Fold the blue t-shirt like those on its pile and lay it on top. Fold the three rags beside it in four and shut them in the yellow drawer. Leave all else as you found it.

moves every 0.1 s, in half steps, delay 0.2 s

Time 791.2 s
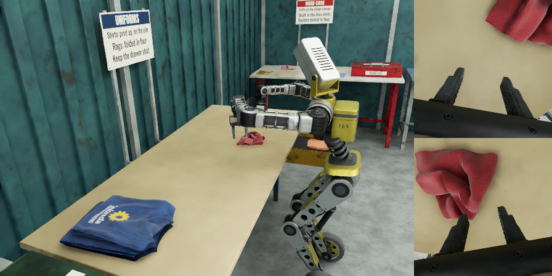C522 R572681741491598484513517598050e643636778 L537680693503600503599497510055e542626619

R515486531503474506500 L498508540500470498500
R515486531501474506504 L496508541500470498497
R515484531501474508500 L496508541500470498500
R515484533503474508503 L496508543500470498496
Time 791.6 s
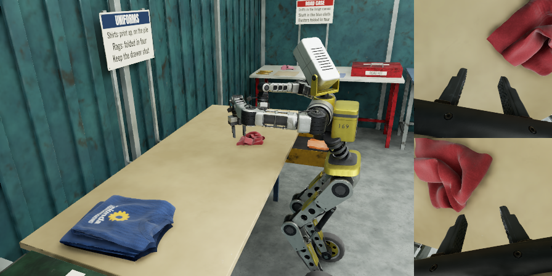C522 R576678747489598483493516598057e649635779 L536682701504600503594495534048e544628628

R515486531503474506500 L496508543500470498500
R515486531503472506503 L498508538500472498500
R515490531503472506500 L498512524500482498500
R513494529505470506504 L499518508
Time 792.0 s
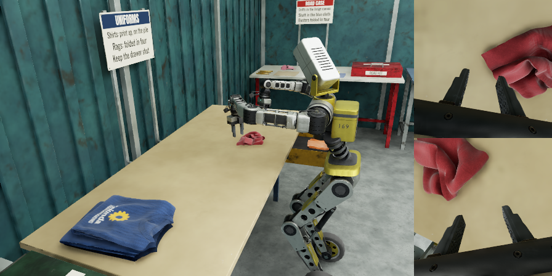C522 R579674754488598482472514595063e655634780 L536684710506600504584493553044e548629638

R513496527505470506500 L500520500
R513496527505470506503 L500518500
R513498529505470506500 L500518500
R511498527503472506500 L500518500
